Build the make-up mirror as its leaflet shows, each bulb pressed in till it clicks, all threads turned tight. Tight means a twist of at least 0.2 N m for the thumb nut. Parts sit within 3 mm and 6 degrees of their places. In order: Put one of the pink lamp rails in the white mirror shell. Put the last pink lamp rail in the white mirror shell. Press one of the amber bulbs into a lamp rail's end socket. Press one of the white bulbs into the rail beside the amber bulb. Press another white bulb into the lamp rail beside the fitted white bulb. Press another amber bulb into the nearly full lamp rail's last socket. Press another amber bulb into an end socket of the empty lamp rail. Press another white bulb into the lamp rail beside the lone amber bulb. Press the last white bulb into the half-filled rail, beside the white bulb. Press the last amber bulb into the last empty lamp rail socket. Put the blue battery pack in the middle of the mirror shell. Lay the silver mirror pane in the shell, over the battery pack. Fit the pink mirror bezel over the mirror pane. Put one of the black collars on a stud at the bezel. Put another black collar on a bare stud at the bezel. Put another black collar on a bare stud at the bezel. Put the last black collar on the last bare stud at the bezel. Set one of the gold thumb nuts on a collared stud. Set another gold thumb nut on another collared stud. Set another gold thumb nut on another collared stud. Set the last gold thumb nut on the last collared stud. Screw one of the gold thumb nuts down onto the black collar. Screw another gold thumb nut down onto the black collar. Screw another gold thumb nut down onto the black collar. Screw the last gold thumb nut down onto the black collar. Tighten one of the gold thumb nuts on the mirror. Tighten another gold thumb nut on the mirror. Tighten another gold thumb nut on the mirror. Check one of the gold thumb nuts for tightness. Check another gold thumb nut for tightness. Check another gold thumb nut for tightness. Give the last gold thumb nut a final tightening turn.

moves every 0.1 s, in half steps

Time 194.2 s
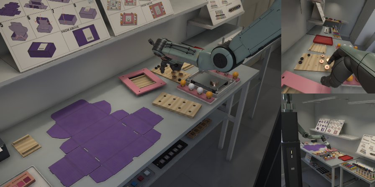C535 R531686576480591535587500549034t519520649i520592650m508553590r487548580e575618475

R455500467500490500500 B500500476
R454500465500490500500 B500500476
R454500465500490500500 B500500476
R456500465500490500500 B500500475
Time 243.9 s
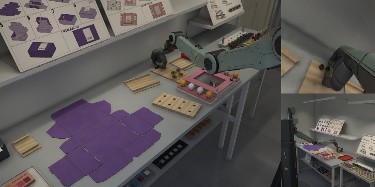C535 R521707619499600502443498582013t522534629i523580630m508552590r487549580e579646518

hold
R500502500t500499500
Rt500501500i500498500
Rt500504500i501495500
hold
Ri501495500
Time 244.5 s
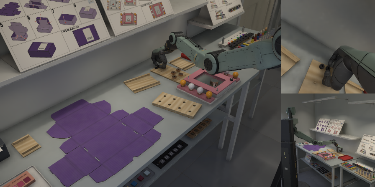C535 R521707619499600501443498582008t522536628i524576631m508552590r487549580e579646518

Rt500502500i500495500
Rt500502500i500495500
Rt500502500i500495500
Rt500499500i500498499m500500499
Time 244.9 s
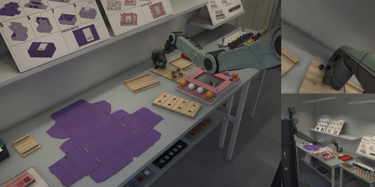C535 R521707619499600502443498582005t522538629i524573631m508552590r487549580e579646518

Rt501501499i501497498m500500497r500500497
Rm500499496r500500496
Rt500503499i501496499m500500496
Rm500500496r500500497
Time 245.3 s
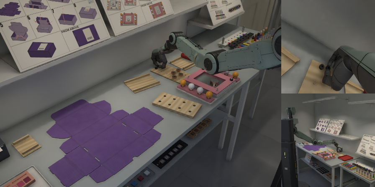C535 R521707619499600502443498582004t523538628i524572630m508552586r487549576e579646518

Rm500500496r500500497
Rm500500496r500500497
Rr500501497
Ri500496499m500501498
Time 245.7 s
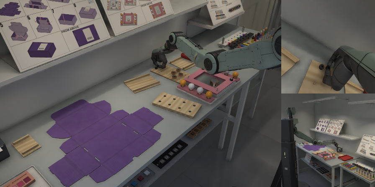C535 R521707619499600502443498582004t522538628i524572631m508552581r487549572e579646518

Rm500501498r500501498
R500500498
R500490498
R502476498
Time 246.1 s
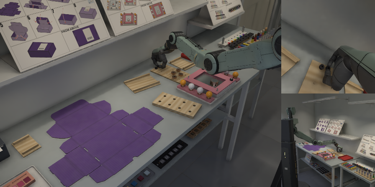C535 R521706619499600501443498582004t522538628i524571631m508553579r487550570e579646518

R505450495t501504499r500501500
R511436486
R522442470
R533456457
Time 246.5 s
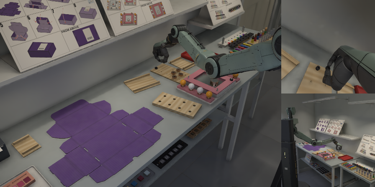C535 R524695615499600502443497582004t522539629i524571631m508553579r487551570e581651515

R540468451
R548482442t500503499i501496499
R554494433
R558500424
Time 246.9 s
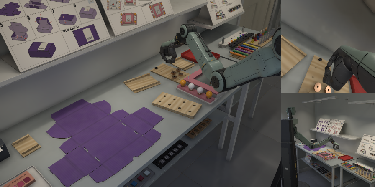C535 R534690603498600503443497582003t522539629i525569631m508553579r487551570e588664505

R562500420
R567500417
R565500417
R562502420
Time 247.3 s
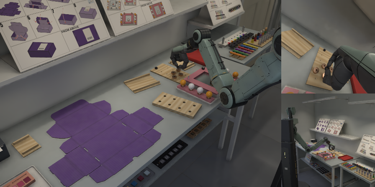C535 R548690585498600503443496582003t522539629i525569631m508553579r487551570e597676492

R559502426
R548500440
R533500457
R516500479
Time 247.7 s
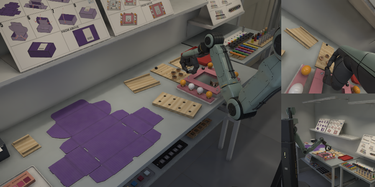C535 R559690572498600503443497582003t522539629i525569631m508553579r487551570e602682481

R505500493
hold
hold
R500500500
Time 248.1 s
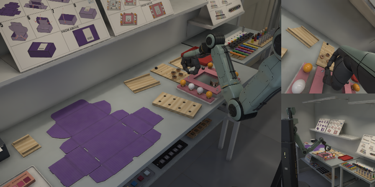C535 R560690571499600502443498582003t522539629i525569631m508553579r487551570e603682481

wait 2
R500502500
R500506500
R500510500
R498510498
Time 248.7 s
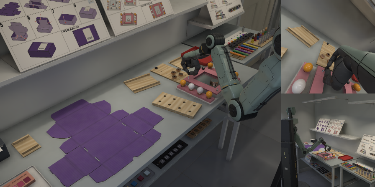C535 R560691571499600501443498582003t522539629i525569631m508553579r487551570e603683481

R498510498
R498512498
R500512500
R500508500
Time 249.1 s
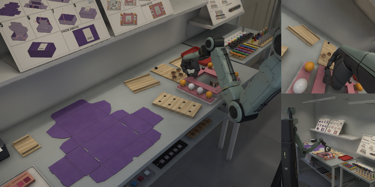C535 R559694571499600502443498582003t522539629i525569631m508553579r487551570e603683479

R500508500
R500500500
hold
hold
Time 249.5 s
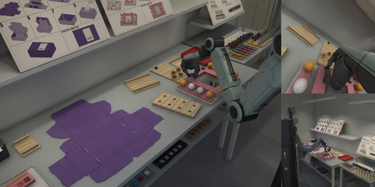C535 R559694571499600501443498582003t522539629i525569631m508553579r487551570e603683479

hold
hold
hold
hold
R500496500
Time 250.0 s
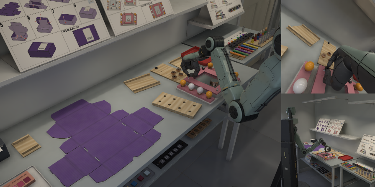C535 R559694571499600502443498582003t522539629i525569631m508553579r487551570e603683479

R498494500
R500494500t502504498
R500498500
hold
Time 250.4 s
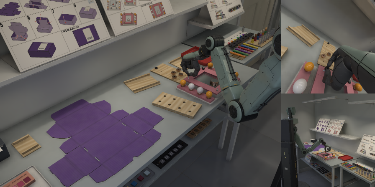C535 R559693571499600502443498582003t523539629i525569631m508553579r487551570e603683480

hold
hold
R500502498
R501506496
R501506496
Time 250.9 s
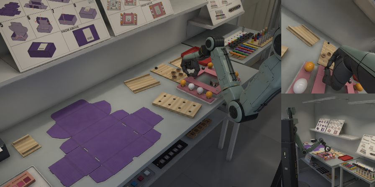C535 R559694571499600502443498582003t523539629i525569631m508553579r487551570e603683479

R500506498
R500506500
R500508500
R498508500
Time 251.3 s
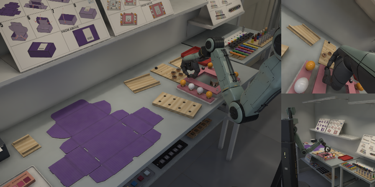C535 R559695571499600502443498582003t523539629i525569631m508553579r487551570e603684478

R500508500
R500508500
R500508500
R500506500
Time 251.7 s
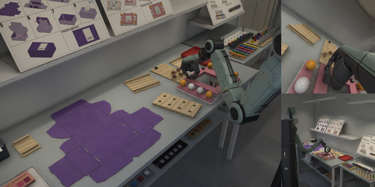C535 R559697571499600502443498582003t523539629i525569631m508553579r487551570e604684477

R500506500
hold
hold
Rt500503499i500498499
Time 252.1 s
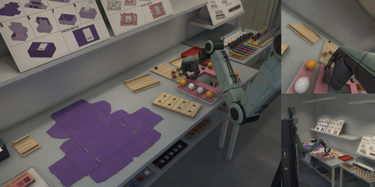C535 R559697571499600502443498582003t523539628i525569631m508553579r487551570e604684477

Rt500501500i500499500
Rt500499500i500501500
hold
Rt500498500i500501500
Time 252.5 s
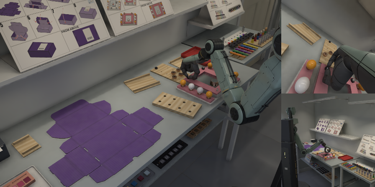C535 R559698571499600501443498582004t523539628i525570631m508553579r487551570e604684477

Ri500501500
Rt500496500i500503500
Rt500494500i499508499m500500503r500499503
Ri499508499m500499507r500498506
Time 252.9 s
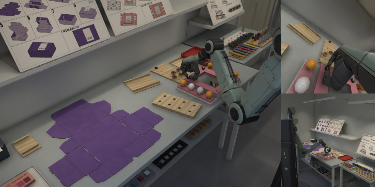C535 R559698571499600502443498582010t523534628i524574631m508553580r487550571e604684477

Rt499498501m500500507r500499506
Rm500500506r500499505
Rt499501500m500500504r500499503
R500498500r500499502
